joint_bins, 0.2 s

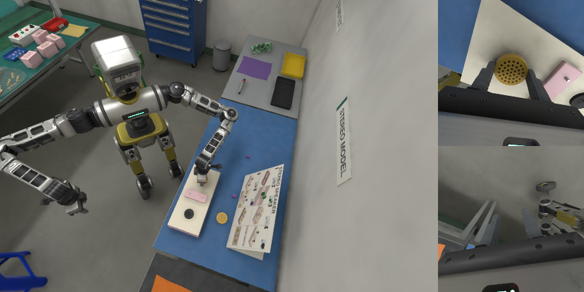R joints 107 86 -114 123 -93 84 -52, 330 -360 953, 0 0 -100, -100 1 0, 40. L joints 68 48 -84 107 73 -85 117, 414 199 869, 0 0 -100, 86 -52 0, 59. Torso joints 436. Base. Camera 814 -7 1932, -44 31 -84, 47 88 8

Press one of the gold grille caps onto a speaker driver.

128 128 128 128 128 128 128 93 126 127 127 127 126 130 128 101 128 128 128 128
